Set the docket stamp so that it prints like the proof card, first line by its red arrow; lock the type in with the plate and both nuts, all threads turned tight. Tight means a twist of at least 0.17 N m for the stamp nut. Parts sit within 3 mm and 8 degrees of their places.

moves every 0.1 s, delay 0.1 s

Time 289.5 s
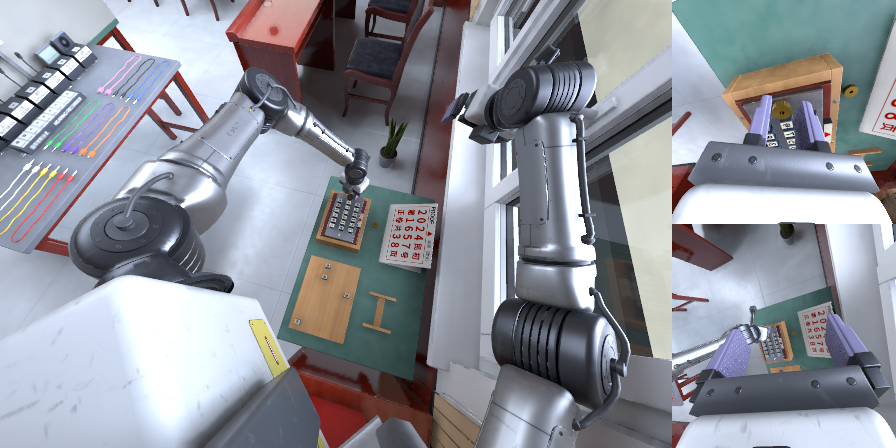C568 R572592347505582557591519464094e567579243 L516691362500600500576500435031e457589361 E557568

L521499478500489500500e520502496
L532510466500484500500e533509491
L539514459500481500500e540516486
L539515458499480500500e539517484
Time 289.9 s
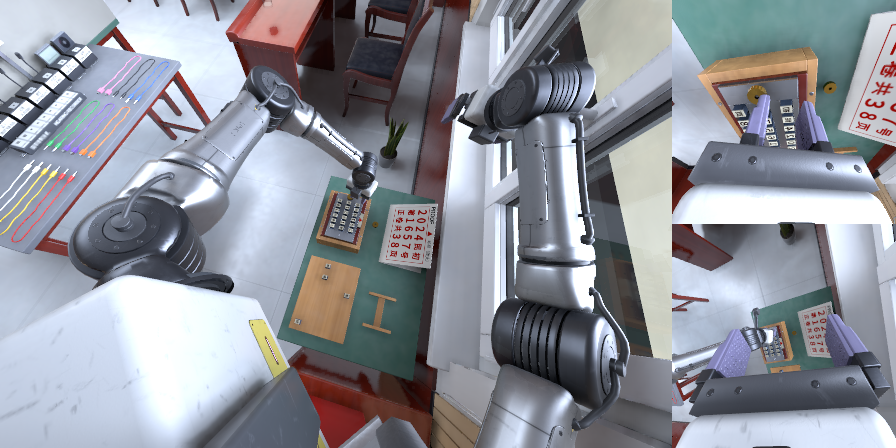C568 R572592347505582557591519464094e567579243 L524690354500600500585500447035e463589360 E557568

L535513462500482500500
L525516473500487500500
L516520484500492500500
L506529493500496500500
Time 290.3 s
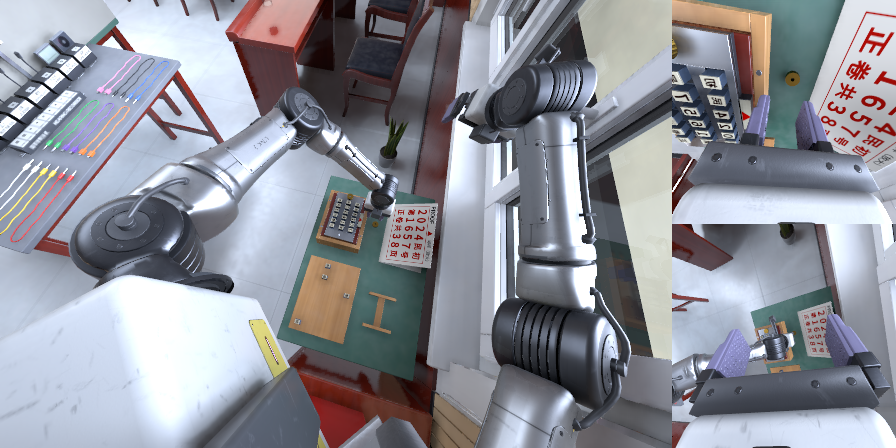C569 R571596340505582557591519464094e566583236 L537700332500600500595500470035e477600346 E557568

L502533498
L500529499
L500520500
L500510501
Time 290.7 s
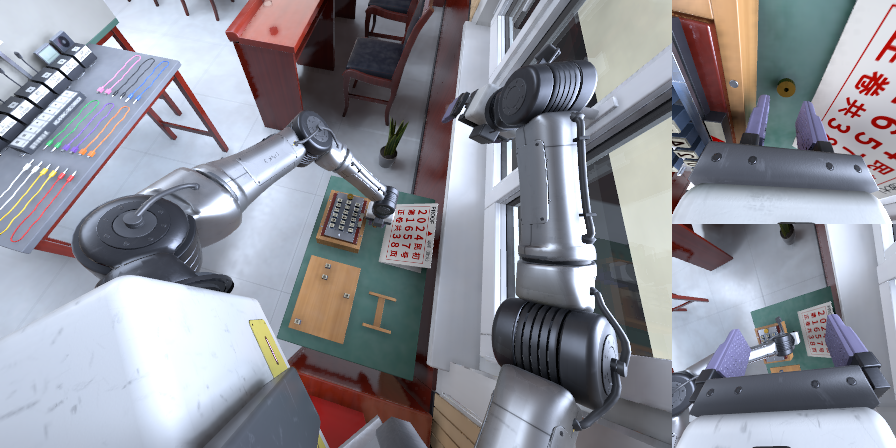C569 R571596340505582557591519464094e566583236 L539712330500600500596500473035e481609340 E557568

hold
hold
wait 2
L500502499
L500504498
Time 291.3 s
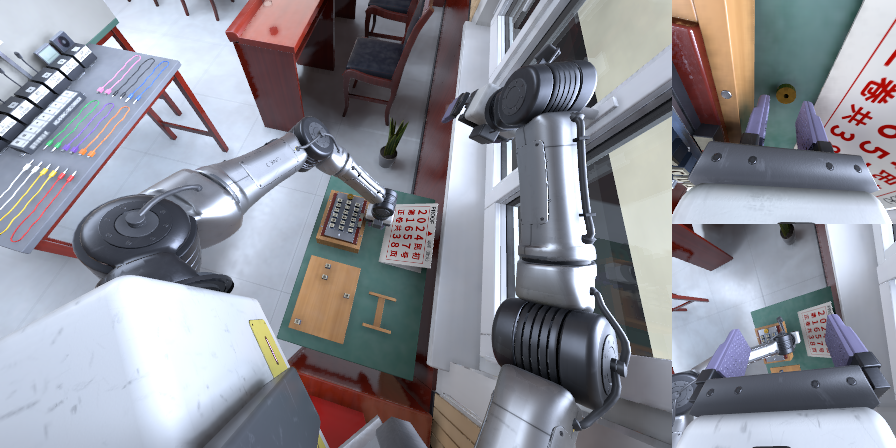C569 R571596340505582557591519464094e566583236 L539715330500600500596500473035e481611339 E557568

L500505497
L500506497
L500509498
L500511499
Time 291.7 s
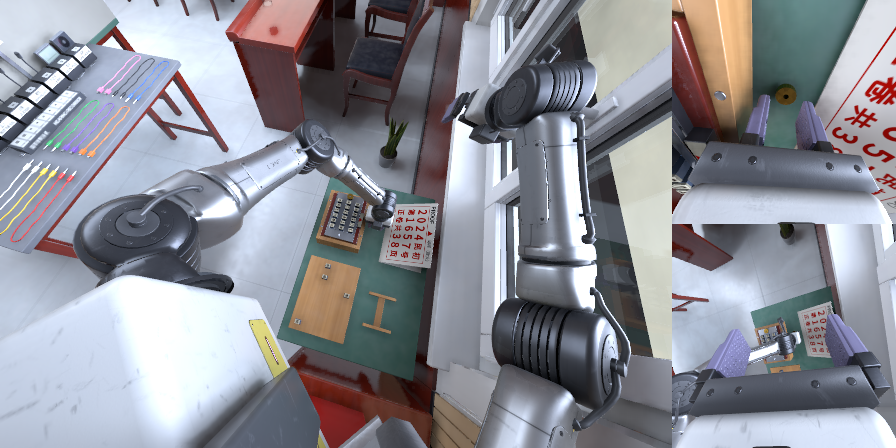C569 R571596340505582557591519464094e566583236 L539717329500600500596500473035e482613338 E557568

L500511500
L500508500
hold
hold
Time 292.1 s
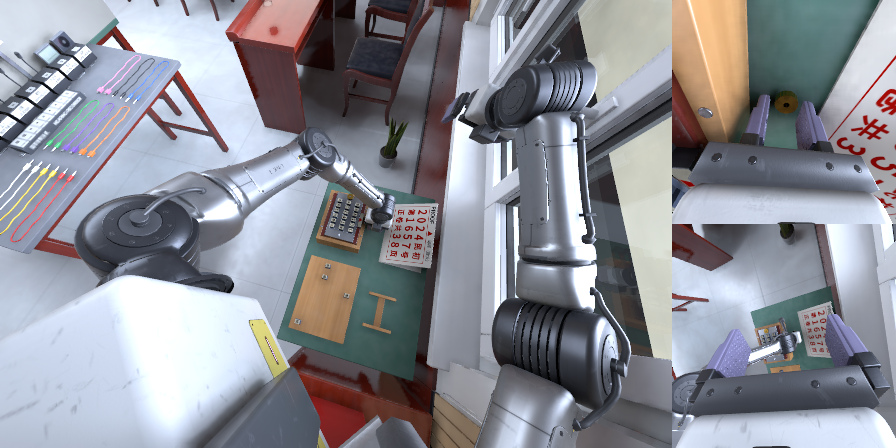C569 R571596340505582557591519464094e566583236 L539721329500600500596500473035e483616336 E557568

L500500501500500500475
hold
hold
hold
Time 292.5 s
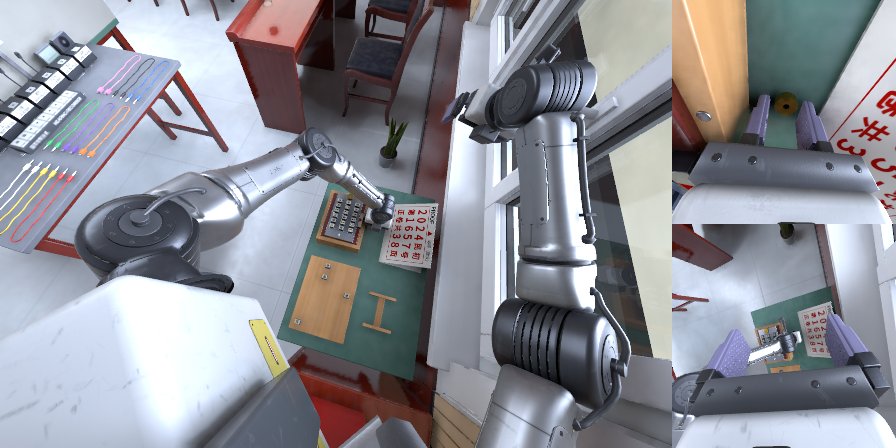C569 R571596340505582557591519464094e566583236 L539721329500600500596500473033e483616336 E557568

hold
hold
hold
hold
L500493500e501492504
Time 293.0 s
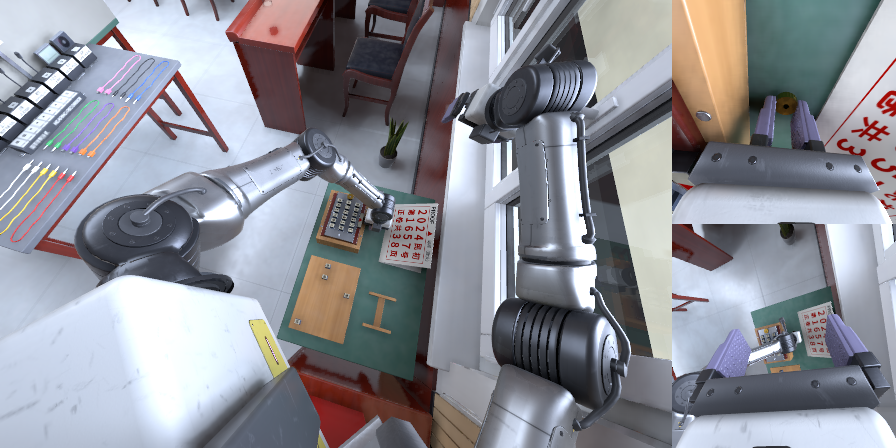C569 R571596340505582557591519464094e566583236 L539721329500600500596500473022e483616336 E557568

L500484500
L500468501
L498457499500498500500
L490453495500494500500
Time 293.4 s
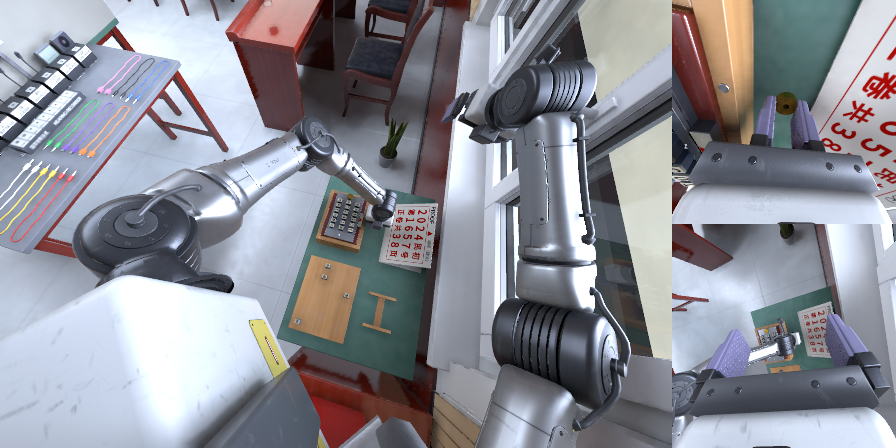C568 R572591346505582557591519464094e567579243 L540708336500600500596500473022e483606346 E557568

L479458490499488500500e478470522
L465468483499480501500
L454478477499474501500
L446486473500470501500
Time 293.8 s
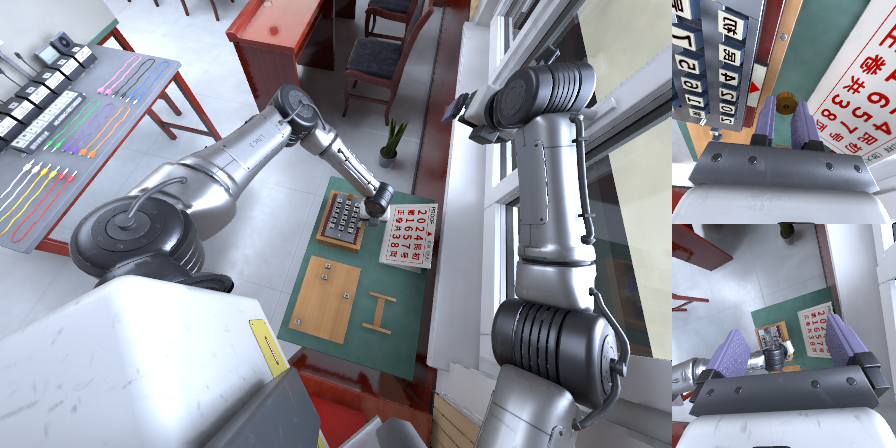C568 R572592347505582557591519464094e567579243 L530692331500600500600500494022e474595355 E557568

L445489472500469500500
L451496475500472500500
L462502480499477500500
L476506487499485501500
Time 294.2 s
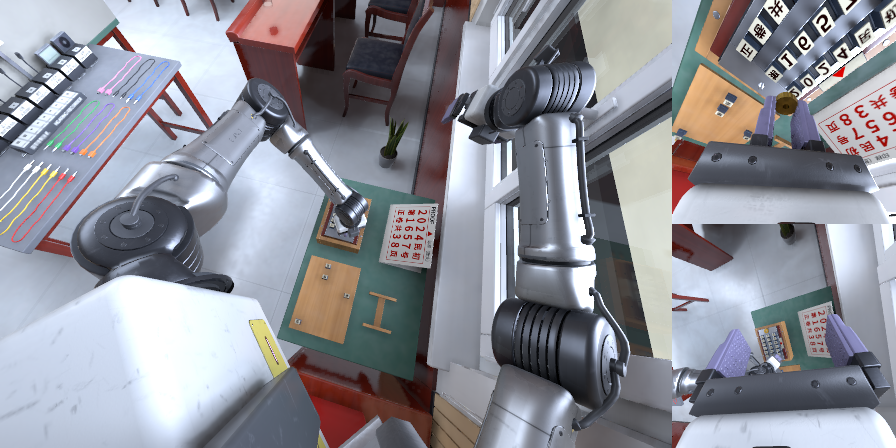C568 R572592347505582557591519464094e567579243 L509689321501600500594499534022e457594360 E557568

L487506493500493501500
L495504498500498500500
L499502500500499500500
hold
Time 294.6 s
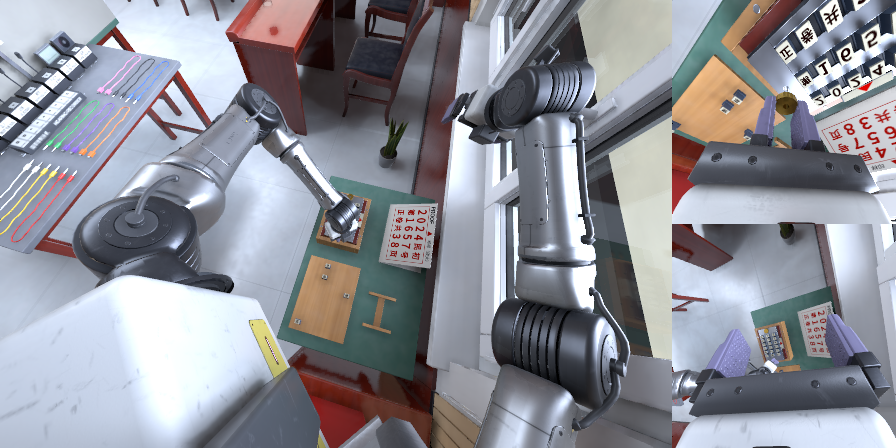C568 R572592346505582557591519464094e567579243 L504691318500600500590500543022e452597360 E557568

hold
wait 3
L500501500
L500503500500501500500
L500505500
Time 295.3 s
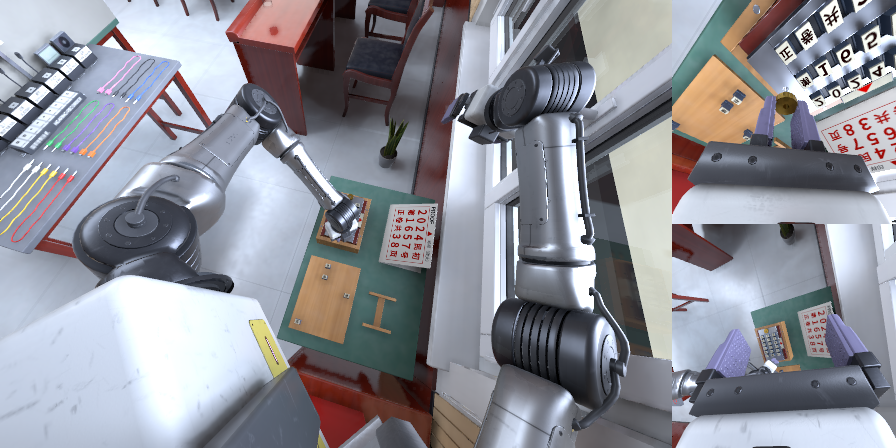C568 R572592347505582557591519464094e567579243 L504691318500600500590500544022e452597360 E557568

L500506500
L500505500
L500504500
hold
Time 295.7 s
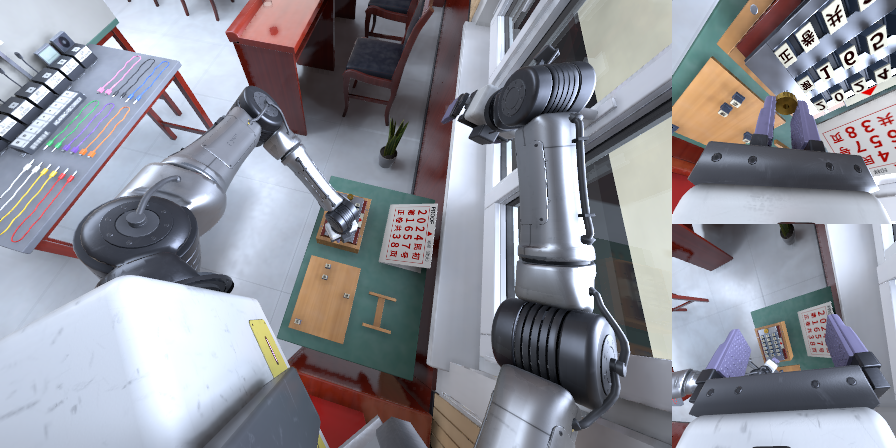C568 R572592346505582557591519464094e567579243 L504693318500600500590500543022e453598359 E557568

L501502501
hold
L501501501
L500500501
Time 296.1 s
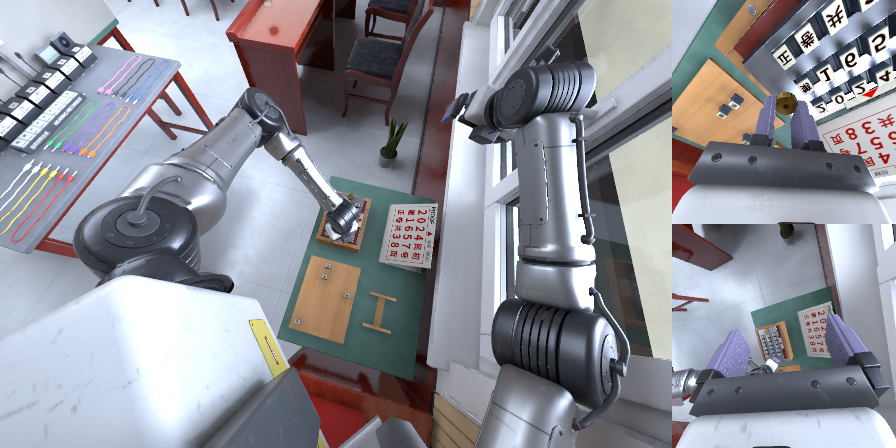C568 R572592347505582557591519464094e567579243 L504694318500600500590500543022e453599359 E557568

L499501501
L499501500
hold
L500501499
L500501499
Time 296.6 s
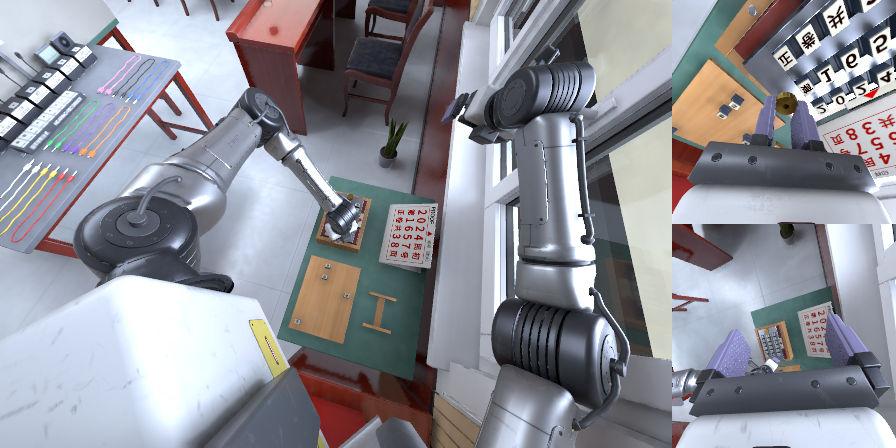C568 R572592347505582557591519464094e567579243 L504694318500600500590500543022e453599359 E557568

L500502500
L500502501e503499500
L500503500e503500500
Le502500500
